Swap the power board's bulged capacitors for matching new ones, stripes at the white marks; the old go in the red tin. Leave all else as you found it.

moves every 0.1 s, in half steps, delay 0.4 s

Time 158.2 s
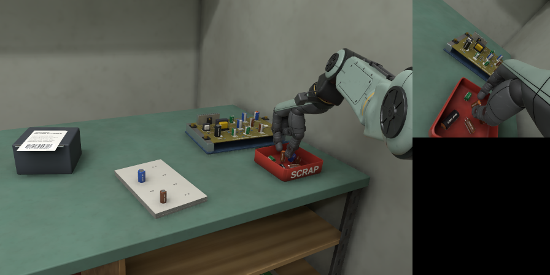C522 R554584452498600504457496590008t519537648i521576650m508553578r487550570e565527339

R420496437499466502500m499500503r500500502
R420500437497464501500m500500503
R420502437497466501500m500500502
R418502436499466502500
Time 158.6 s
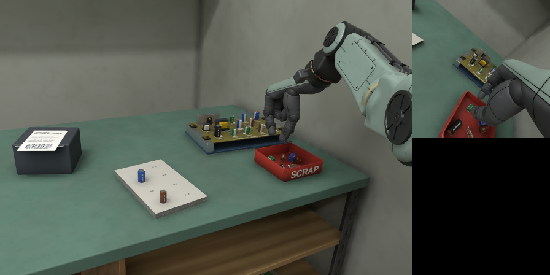C522 R543574444498600504444495583008t519537648i521576650m508552586r487548579e565527334

R419502434499466502500
R419500434499466502500
R418500436499466502500
R420502437497466501500
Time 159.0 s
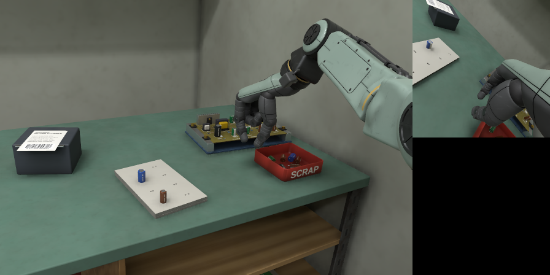C522 R525574430497600503424496565008t519537648i521576650m508552589r487548579e566527328

R420502437497464501500
R418502436498464504500
R420506437498466504500
R424508439499468502500
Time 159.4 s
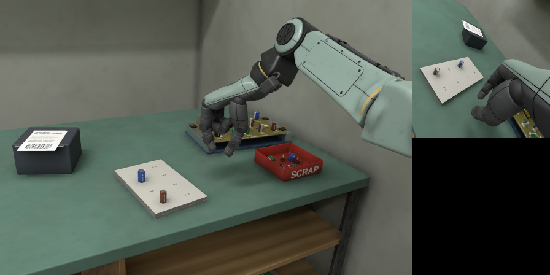C522 R507574416497600503410496544008t519537648i521576650m508552589r487548579e568526326

R438508451499474502500
R455506467497482503500
R477504482497490503500
R493502495
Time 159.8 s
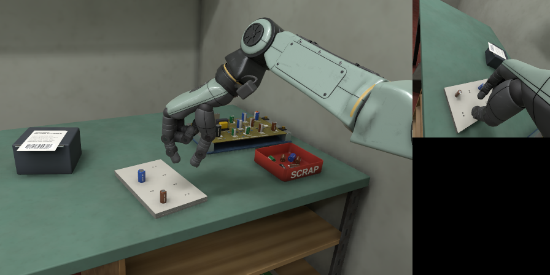C522 R490575402497600502402496520008t519537648i521576650m508552589r487548579e569527329

hold
R500500500
R500502500
R500518500
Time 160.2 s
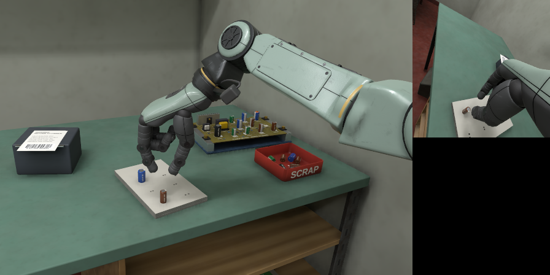C522 R484576398496600500401496511008t519537648i521576650m508552589r487548579e568527330

R500534500
R500548500
R500556500
R500546500
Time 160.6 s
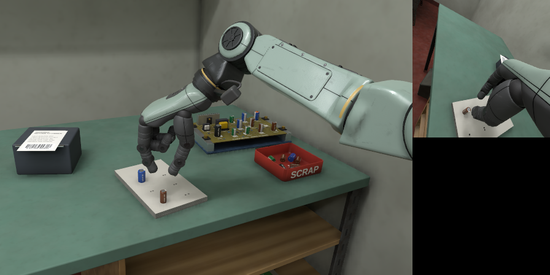C522 R484577398495600500401495511008t519537648i521576650m508552589r487548579e568527330

R500532500
R500516500
hold
hold
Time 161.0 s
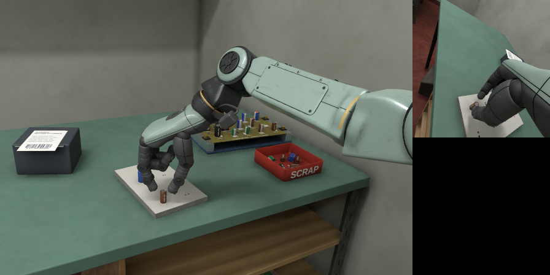C522 R484589398496600500401496511008t519537648i521576650m508552589r487548579e568527331

Rt500501500i500498500
Rt500504500i501495500
Ri501494500
Rt500504500i501494500
Rt500504500i500494500
Rt500500499i500498500
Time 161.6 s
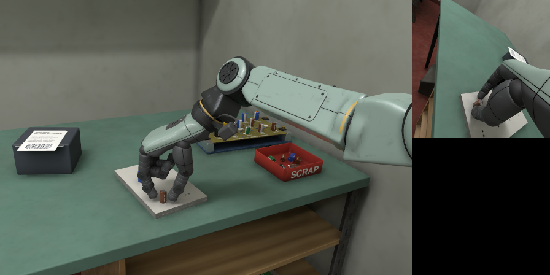C522 R484590398495600500401495511007t519537648i521575650m508552589r487548579e568527331

Rt501505499i501494498m500500499r500500499
Rt501510497i502490496m500500496r500500496
R500498500t501513496i502488495
R500482500i502489496m500500496r500500496
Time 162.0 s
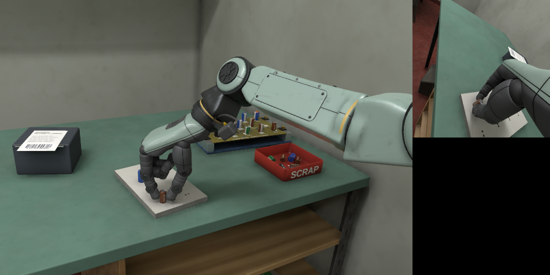C522 R484590398495600500401495511001t519541649i521569651m508552589r487548579e568527331

R500460500t502513496i502488496m500500496r500500497
R503434503500502500500m500500496r500500497
R508418512500506500500m500500496r500501497
R523430540501520498500
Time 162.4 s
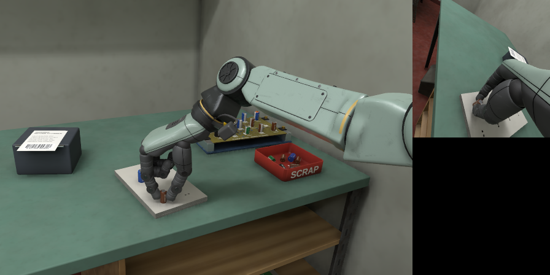C522 R484589398495600500401495511000t519542648i522568650m508553586r487548576e568527330

R541452569499534497500m500500496r500501497
R551476586498540499500
R556494592500544500500m500501497r500501497
R557502592501546498500
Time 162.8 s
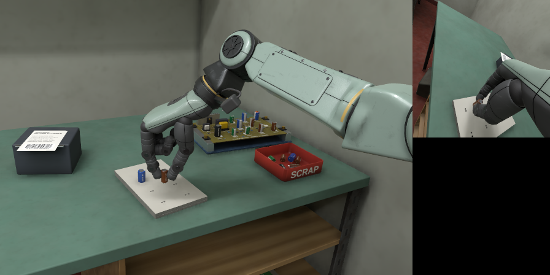C522 R485575400495600501401495515000t519542648i522568650m508553581r487549572e568527330

R557500592501546498500
R557500592501546498500m500500499r500502499
R557502594503546499500
R557502594503546499500
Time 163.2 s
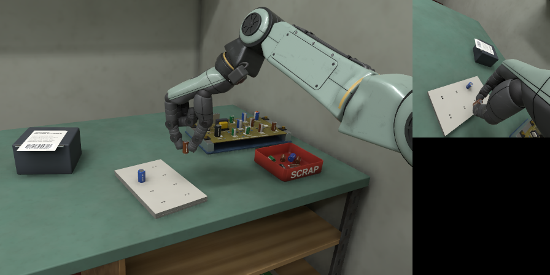C522 R497570419496600501411495545000t519542648i522568650m508553577r487550569e566527333

R557500594503546499500
R557500594501546498500
R557500592501546498500
R557500592503546497500
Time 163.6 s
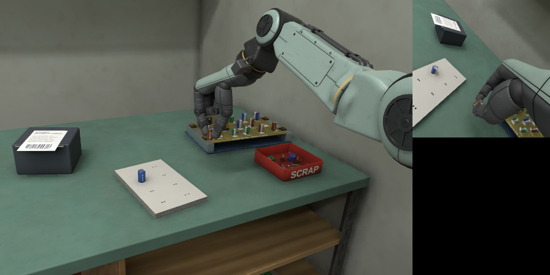C522 R509570439496600502431496572000t519542648i522568650m508554576r487552567e563527340

R557500594503546497500
R558500595501546498500
R558500595501546498500t503513497
R557500594503546497500
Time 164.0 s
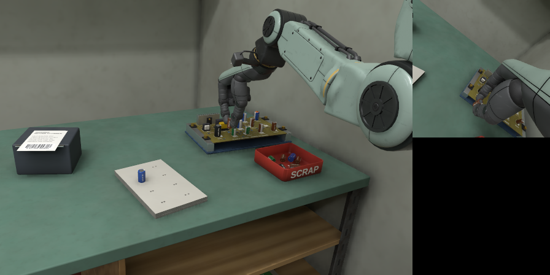C522 R522570459497600503460496591000t519542648i522568650m508554576r487552567e561526351

R557500592503546497500
R555502592503546499500
R553506588503544499500
R544510572501536498500
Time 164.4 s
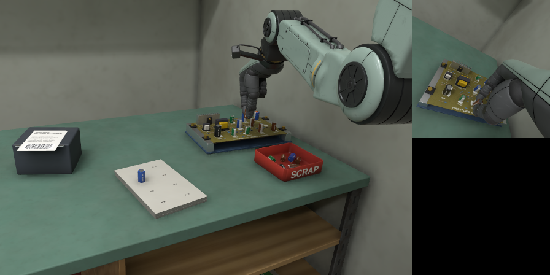C522 R535570480499600503493497600000t519542648i522568650m508554576r487552567e559522366

R533512552501526498500
R517506526
R506500507503504497500
hold
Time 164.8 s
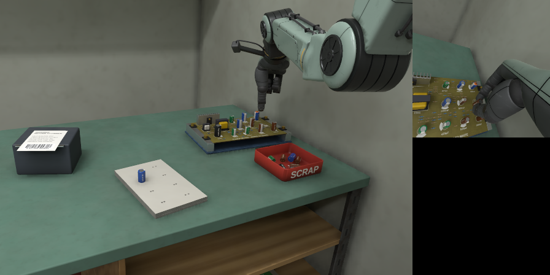C522 R547571499500600503526497596000t519542649i522568650m508554576r487552567e557514383

hold
R499516502500508500500
R501534503500514500500
R501544503500514500500
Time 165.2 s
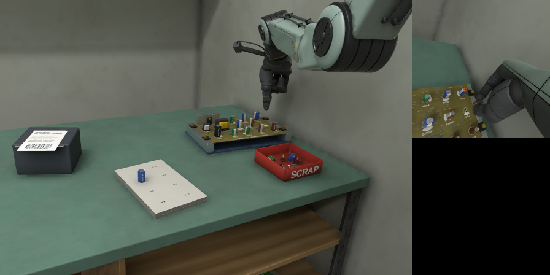C522 R550573504501600504534496594000t519542649i522568650m508554576r487552567e557512386

R502544501500510500500
R501534498500506500500
R501524498
R500516500
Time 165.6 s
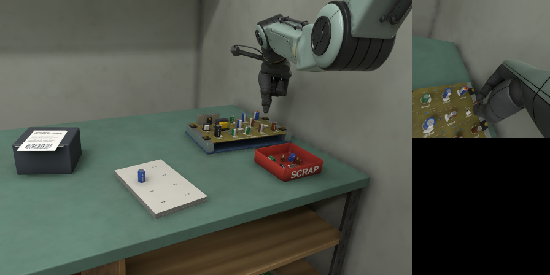C522 R550577504502600504541496591000t519542649i522568650m508554576r487552567e556511388

R500512500
R500506500
Rt504512496
hold
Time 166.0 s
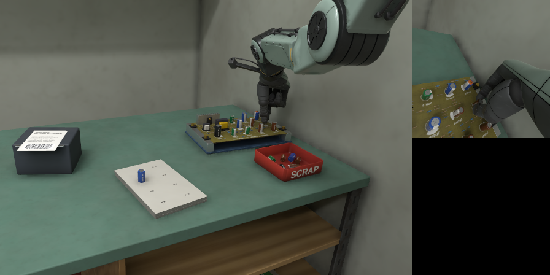C522 R550585504502600504544496590000t519542649i522568650m508554576r487552567e555510390

hold
R500504500t502506498i501494498
R500502500t499500500i500501500
hold
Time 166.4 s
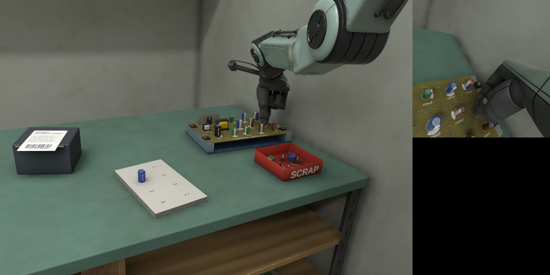C522 R550585504502600504544496590000t520542648i522568650m508554576r487552567e555510390

Rt500499500i500501500
hold
Rt501499500i500501500
Rt500495500i499505500m500500501r500500501
R500496500t500493500i498509499m500500502r500498505
R500482500t500495500i499507500m500499508r500499506
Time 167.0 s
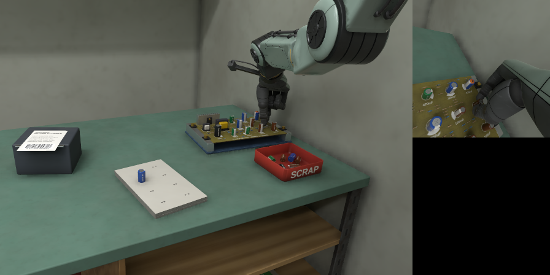C522 R550585504502600504544496590003t519540649i522570650m508554576r487552567e555510390

R499464502500498500500t500499500i499503500m500499506r500499506
R495444511500490500500m500497506r500499506
R488438523500480500500m500498505r500498505
R479464541500466500500r500498504
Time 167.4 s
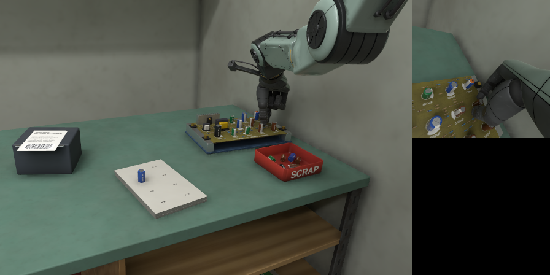C522 R550585504502600504544496590011t519535649i521576650m508554577r487551570e555510390

R474500552500458500500
R481534542500468500500m500501502
R489554521499484502500r500500501
R496550505501494503500
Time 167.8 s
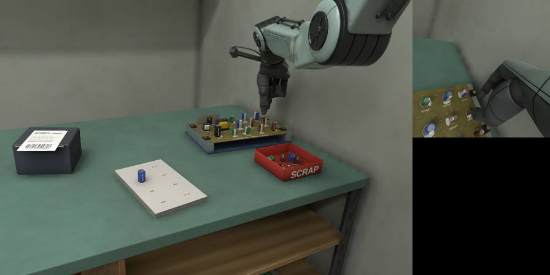C522 R548573508502600504534495594010t519535649i520578650m508550586r487549578e556509392

R498534499502498501500m500501502
R501518498
R500506500m500501501
hold
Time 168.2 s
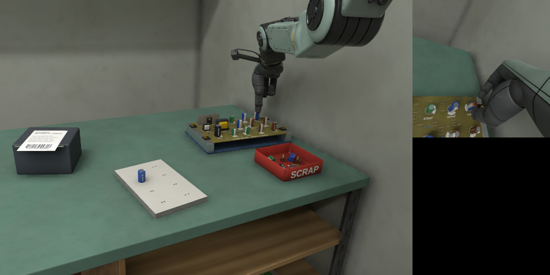C522 R545581515501600503514497599011t519535649i520578650m508551588r487548579e556502400

hold
Rt500501500i500498500
R500502500t500505500i500495500
hold
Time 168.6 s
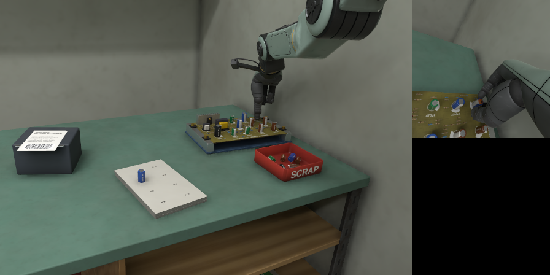C522 R545585515501600504514496599011t519535649i520578650m508552589r487548580e556502401

R500502500t500504500i501495500
Rt500504500i501495500
R500498500t500501500i500497500
R500484500t500504499i500496499m500500499r500500499
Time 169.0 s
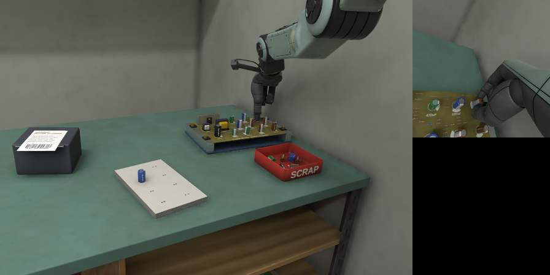C522 R545585515501600504514496599005t519539649i521574650m508552589r487548580e556502402

R499468497t501509497i501491497m500500496r500500497
R501450492500496500500t501513496i502488496r500500496
R502436484500492500500m500500496r500500496
R505448461500486500500t501513497i502487496m500500496r500500497
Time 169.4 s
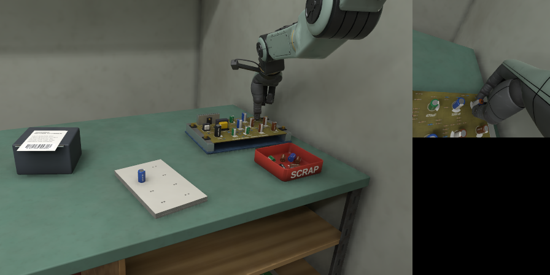C522 R545584515501600504514496599003t519540649i521572651m508552589r487548580e556502401

R508472438500478500500m500500496r500500497
R509488426499472502500m500500496r500500497
R511494416497468501500m500500496r500501497
R512500406498464499500m500500496r500501497
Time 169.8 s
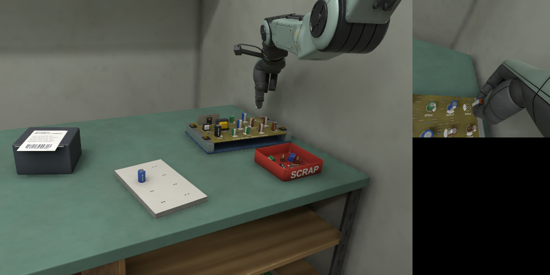C522 R545572511501600505508495600001t519541648i521571650m508552584r487548575e558509392

R514502402497462501500
R512502401497462501500t502512496m500501497r500501497
R511502403499462502500
R513504404497462501500
